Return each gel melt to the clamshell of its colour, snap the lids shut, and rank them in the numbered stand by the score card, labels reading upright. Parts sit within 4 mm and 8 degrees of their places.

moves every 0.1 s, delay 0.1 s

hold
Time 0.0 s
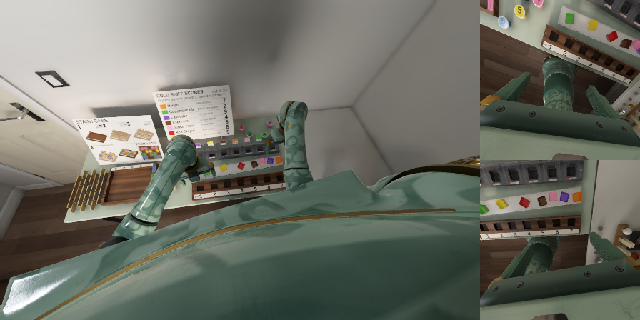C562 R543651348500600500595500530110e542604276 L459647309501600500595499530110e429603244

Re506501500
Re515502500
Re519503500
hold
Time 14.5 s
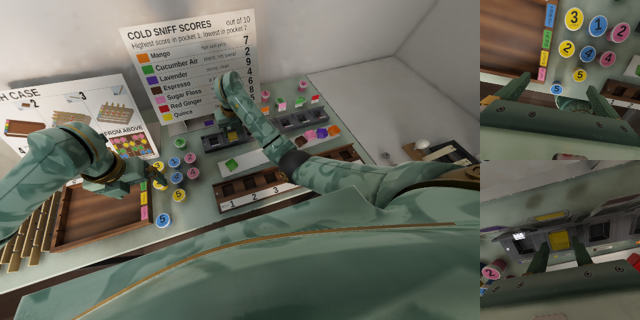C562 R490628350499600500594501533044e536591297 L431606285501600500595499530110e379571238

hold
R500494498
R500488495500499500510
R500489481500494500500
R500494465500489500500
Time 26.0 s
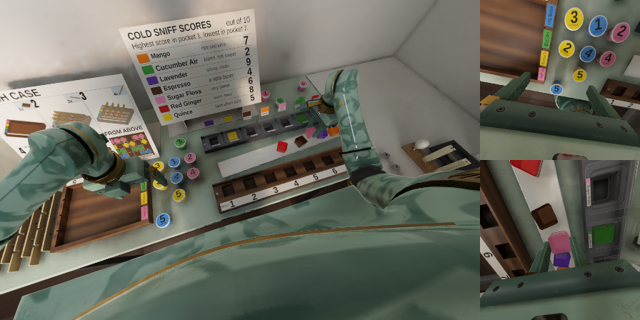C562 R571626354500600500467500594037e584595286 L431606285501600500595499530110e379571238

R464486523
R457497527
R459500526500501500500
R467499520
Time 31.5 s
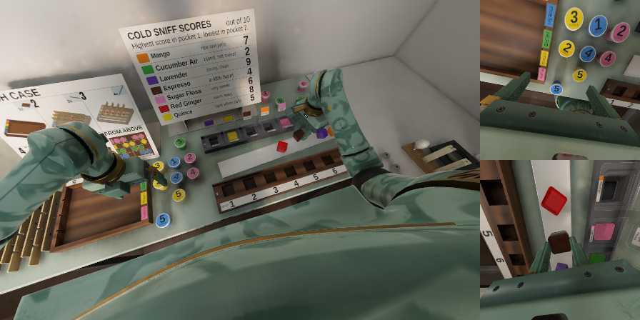C562 R555622347501600500451500587037e586595286 L431606285501600500595499530110e379571238

R447498511500507501500
R446499511500506501500
R446499511500506501500
R447499511501506500500
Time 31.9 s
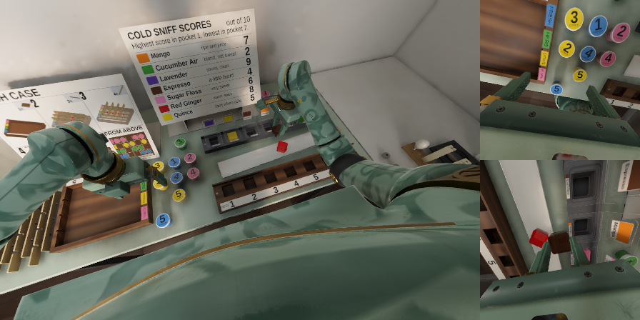C562 R532621351500600499459501591037e572594296 L431606285501600500595499530110e379571238

R451499510501506500500e455496510
R458500509501505500500e460495506
R470500506501504500500
R482499503
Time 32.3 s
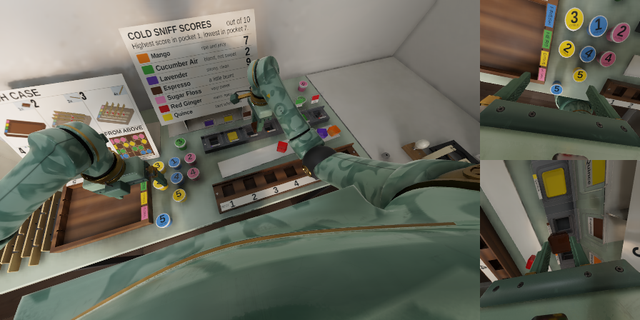C562 R513621356500600499467501594037e554592301 L431606285501600500595499530110e379571238

R492499502500501501500
R497500501
R499500500
R499500499
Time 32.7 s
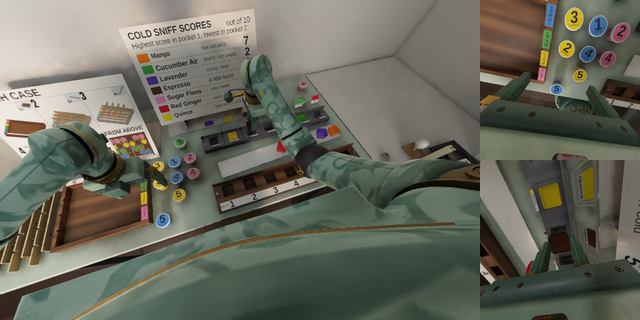C562 R509621356499600499468500595037e548591301 L431606285501600500595499530110e379571238

hold
hold
hold
R501506500501498500500
R502513500501496500500
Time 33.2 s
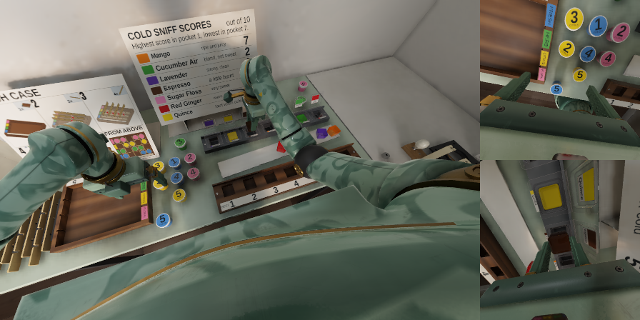C562 R509621356499600499468500595037e548591301 L431606285501600500595499530110e379571238

R501516499500496500500
R500515499
R500509499
R500503500500501500510
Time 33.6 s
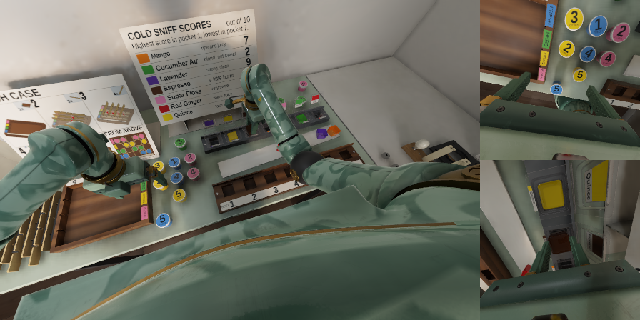C562 R510627356499600500464500593037e545593297 L431606285501600500595499530110e379571238

R500500500500500500507
hold
hold
hold
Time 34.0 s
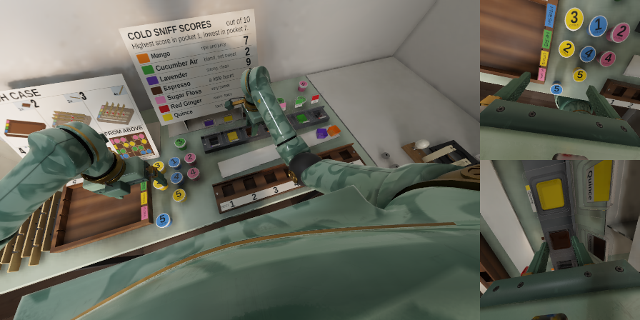C562 R510628356500600500464500593044e544594296 L431606285501600500595499530110e379571238

hold
R502493499500501500500
R505487497500503500500
R515488491501509500500
R525494486500515500510
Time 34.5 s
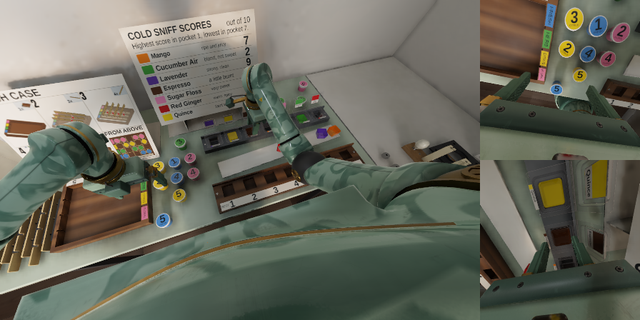C562 R511625355500600500467500595044e546593297 L431606285501600500595499530110e379571238

R530499482499519500500e534508491
R531500482499520500500e537506491
R530500482500520500500e538504491
R530500483500520500500e538502490
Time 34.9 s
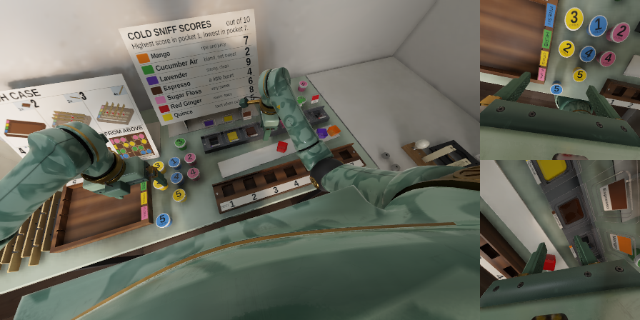C562 R523624348499600500494499600054e559597294 L431606285501600500595499530110e379571238

R531501482499520500500e536501488
R530501483499519500500e532500486
R526502485499514500500
R520502488499509500500
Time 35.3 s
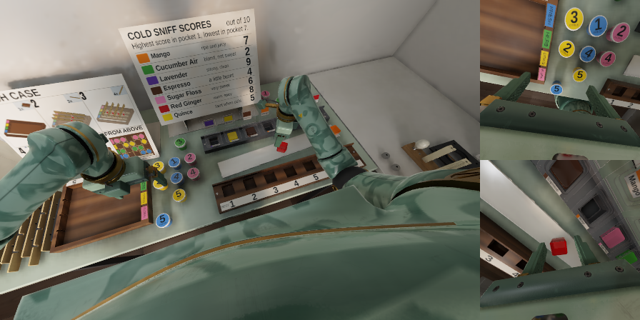C562 R536624341499600501522500598054e574598288 L431606285501600500595499530110e379571238

R512503493499505500500
R506503497
R502502498
hold
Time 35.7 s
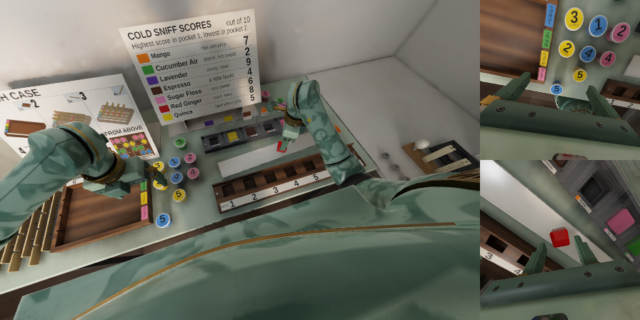C562 R541626339499600500528501596054e578599284 L431606285501600500595499530110e379571238

hold
hold
R500506500
R501512500
R501514500
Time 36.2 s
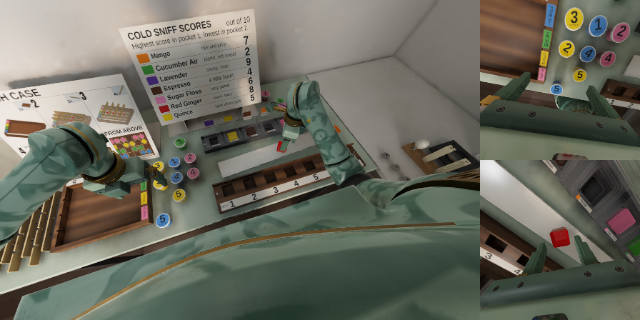C562 R541627338499600499528501596054e577599283 L431606285501600500595499530110e379571238

R500512499
R500507499
R500503499
R500501500
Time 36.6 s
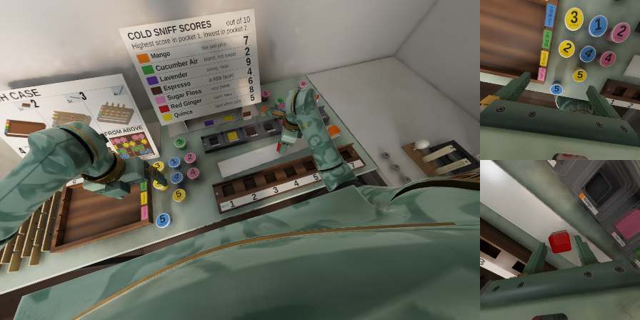C562 R541632338499600499528501596054e573602279 L431606285501600500595499530110e379571238

hold
hold
R500499500500500500479
hold
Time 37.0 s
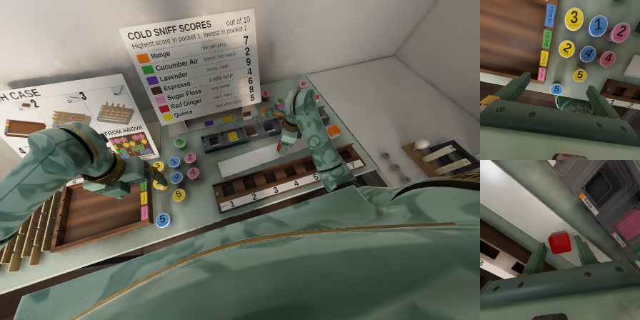C562 R541632338499600499528501596054e572602279 L431606285501600500595499530110e379571238

hold
hold
R500499499
R500493499
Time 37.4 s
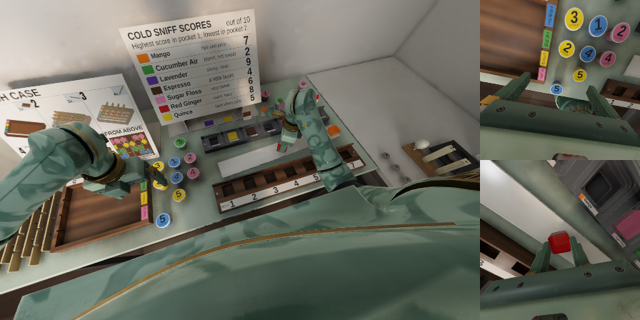C562 R541632339499600499528501596037e573602279 L431606285501600500595499530110e379571238

R502486501
R507476506500498500500
R515470514500495500500e532478527
R526479524500491500500e526479524
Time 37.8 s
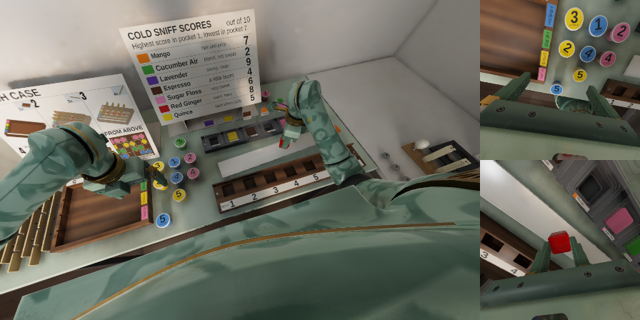C562 R543625340500600500526500597037e578599283 L431606285501600500595499530110e379571238

R535492532500487500500e514485517
R538498536500485501500
R539499537500485500500
R539499537501485500500
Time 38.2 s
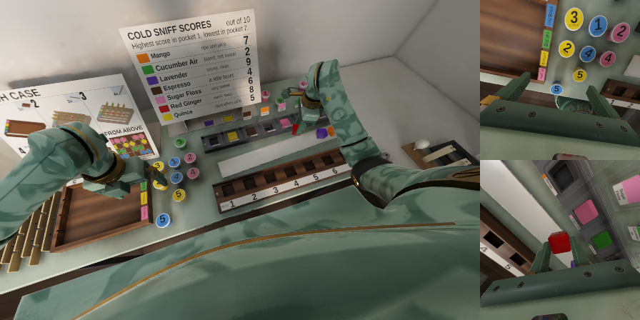C562 R557621354499600499507501600037e585591292 L431606285501600500595499530110e379571238

R539499536502485500500
R540499537502485499500e493488520
R539499537501485499500e485487524
R534499532501487499500e483487524
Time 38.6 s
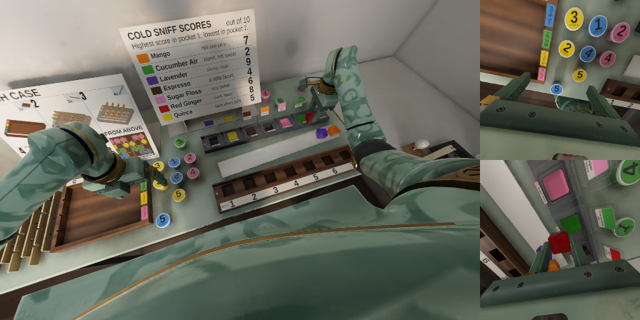C562 R574621370499600499484501599037e585586300 L431606285501600500595499530110e379571238

R528499526501489499500e484486521
R520499518501492499500e488489516
R511500510501495499500e492493510
R506500505501497499500e494497505
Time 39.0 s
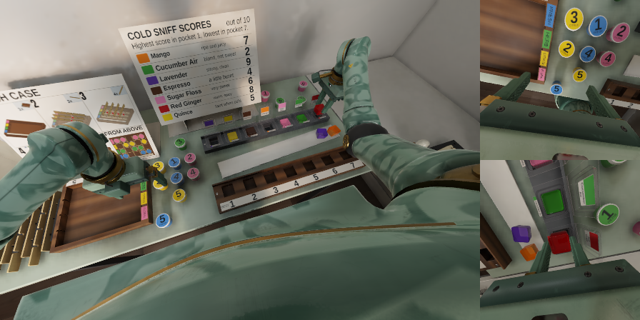C562 R584621380499600499470501596037e578579310 L431606285501600500595499530110e379571238

R503499503e495498503
hold
hold
hold
R501507500500499500500
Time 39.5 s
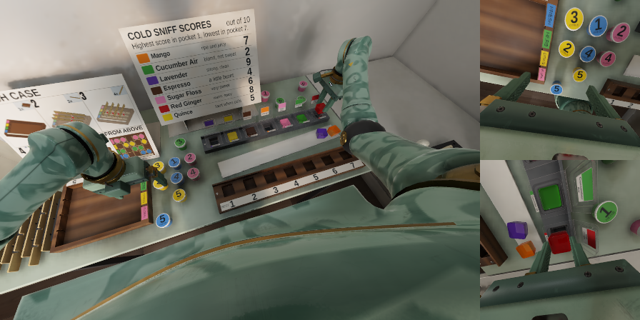C562 R585621381500600500469500595037e577579311 L431606285501600500595499530110e379571238

R501514500
R500516500
R500514500
R500509500
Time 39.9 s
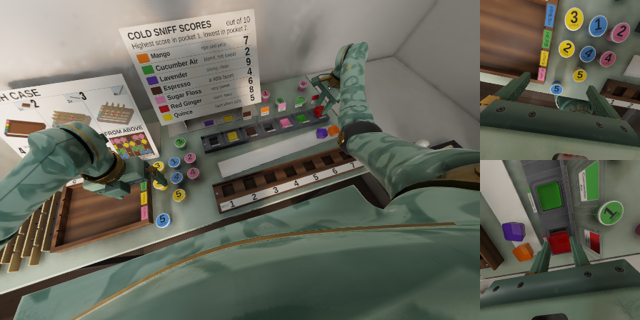C562 R585627382500600500468500595037e574580311 L431606285501600500595499530110e379571238

R500503500500500500510
R500500500500500500507
hold
hold
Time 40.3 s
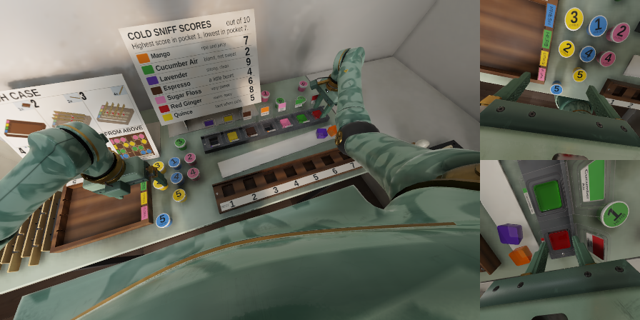C562 R585629382500600500468500595047e574580311 L431606285501600500595499530110e379571238

R500500499
hold
hold
hold
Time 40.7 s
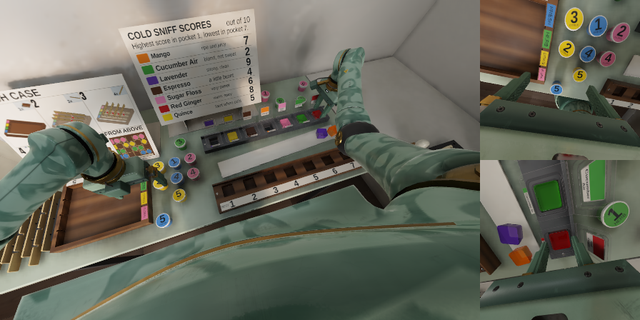C562 R585629382500600500468500595044e574580311 L431606285501600500595499530110e379571238

R500493498
R500487493500502500510
R500488478500508500500
R500494464500514500500
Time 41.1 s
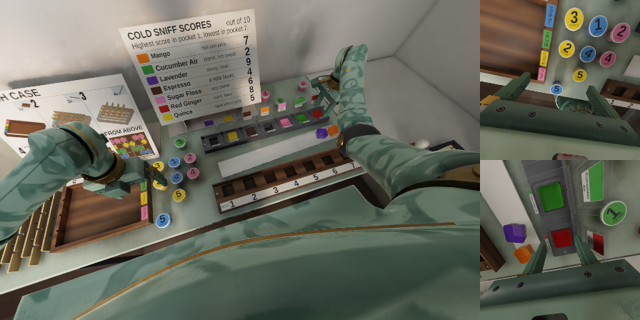C562 R585625379500600500471500596054e575581310 L431606285501600500595499530110e379571238

R499499456500518500500
R499501456499518500500e519522462
R499502464499513501500
R500503474499508501500
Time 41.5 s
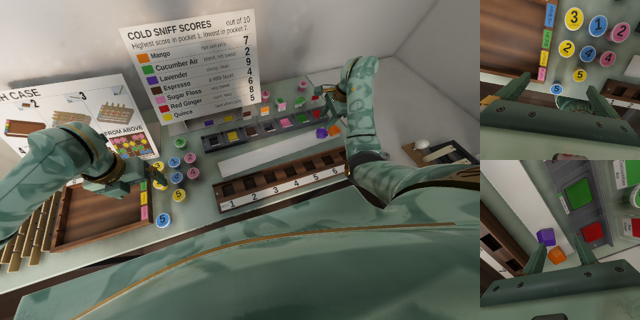C562 R585624362500600501494499600054e582591295 L431606285501600500595499530110e379571238

R500503485
R500503493
hold
R500501499
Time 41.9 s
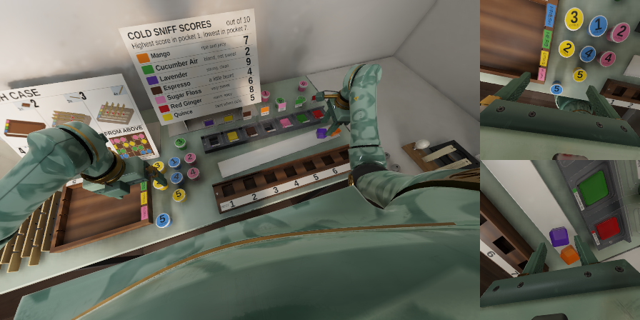C562 R585626356500600500499500600054e584594288 L431606285501600500595499530110e379571238

hold
hold
hold
R500505500500501500500
R500511499
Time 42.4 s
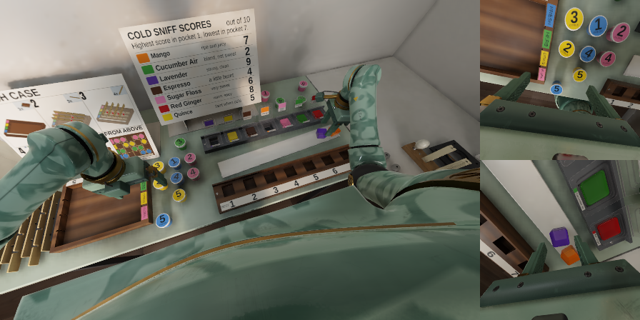C562 R585627356500600500500500600054e583595288 L431606285501600500595499530110e379571238

R500514499500501500500
R500513499
R500507500
R500503500
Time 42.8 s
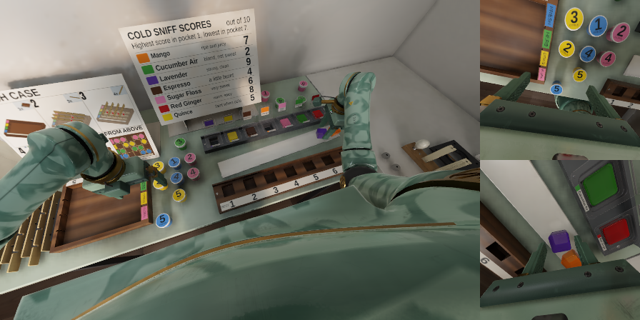C562 R585632356499600500501500600054e579596287 L431606285501600500595499530110e379571238

hold
hold
hold
R500499500500500500479
hold
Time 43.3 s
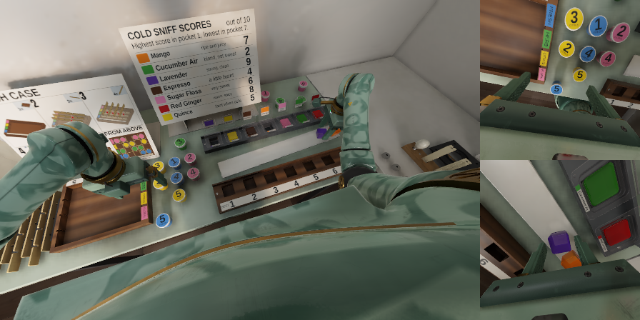C562 R585632356500600500501500600054e579597287 L431606285501600500595499530110e379571238

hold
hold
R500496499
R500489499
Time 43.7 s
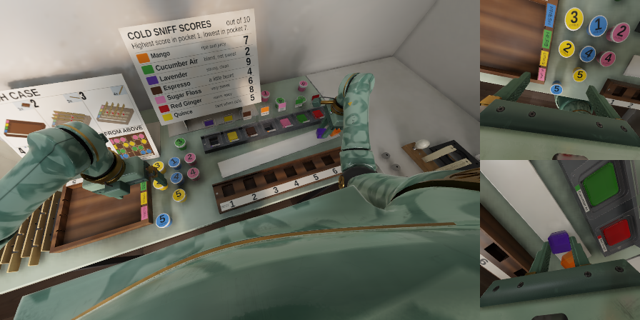C562 R585632356500600500501500600037e579597287 L431606285501600500595499530110e379571238

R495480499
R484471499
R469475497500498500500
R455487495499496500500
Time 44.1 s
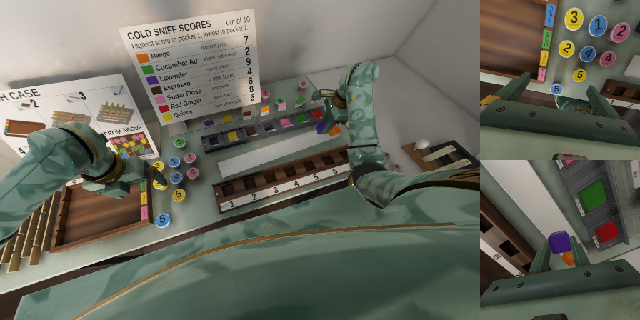C562 R580623356500600500500500600038e584594288 L431606285501600500595499530110e379571238

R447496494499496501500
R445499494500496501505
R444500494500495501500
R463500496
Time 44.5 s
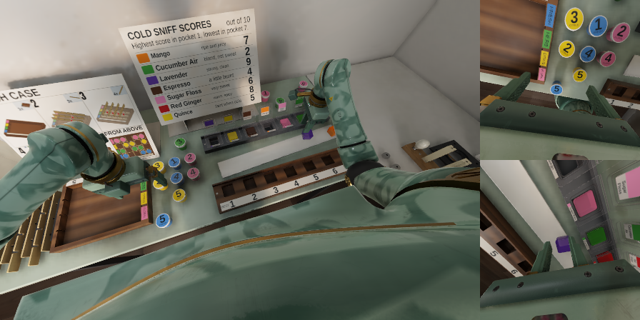C562 R555621353500600500493500600033e581594292 L431606285501600500595499530110e379571238

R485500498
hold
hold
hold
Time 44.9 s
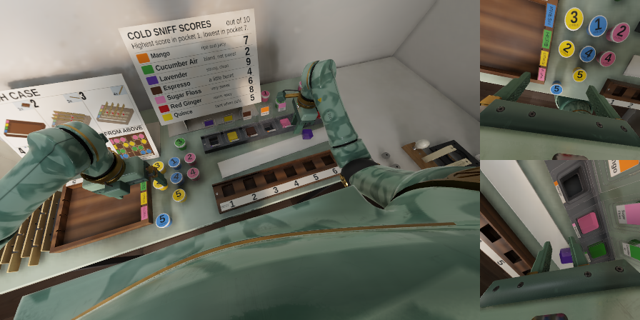C562 R552621352500600500492500600033e579594292 L431606285501600500595499530110e379571238

R507501501500501500521
R516502502
R528505503500503500500
R536507503501504500500
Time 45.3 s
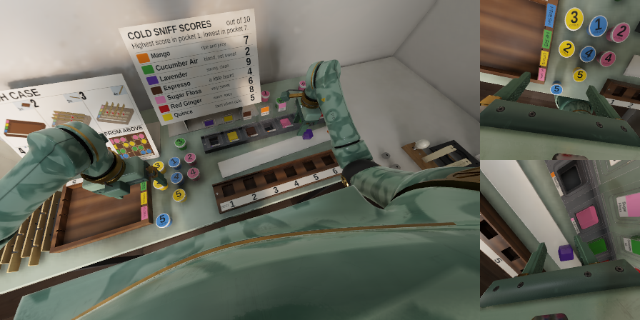C562 R558622353500600500494500600054e580594291 L431606285501600500595499530110e379571238

R532507503
R523506502500501499500
R513504502500501499500
R506503501
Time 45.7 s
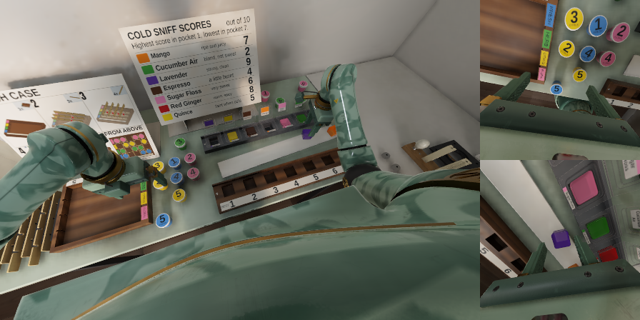C562 R568625354500600500497500600054e581595288 L431606285501600500595499530110e379571238

hold
hold
R500500500
hold
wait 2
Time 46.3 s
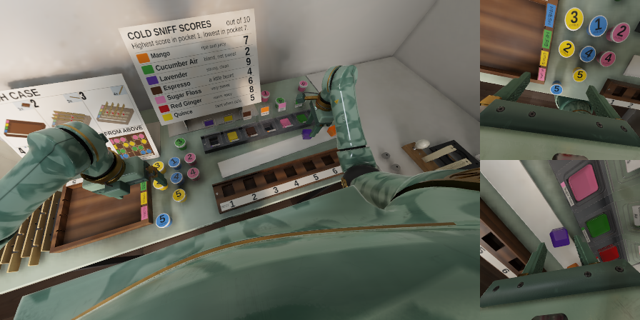C562 R569626355500600500497500600054e580596288 L431606285501600500595499530110e379571238

R500506499e498502498
R500512499
R500514500
R500512500
